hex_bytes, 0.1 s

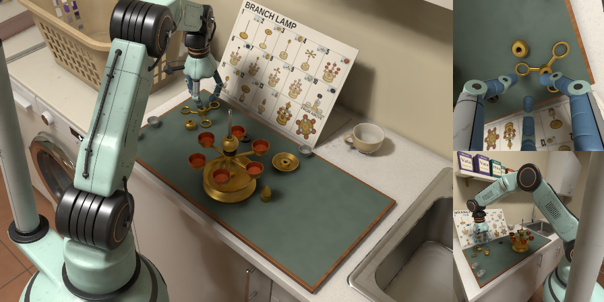R -70 916 1177, 3 100 -6, 25 5 97, 37, tips 0 -27 146, 23 13 146, -23 13 146. Base. Camera 1014, 0 69 72, 100 0 0

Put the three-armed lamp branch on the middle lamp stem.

8388738427DA82F7E8BC4800800800800800800800800800800800800
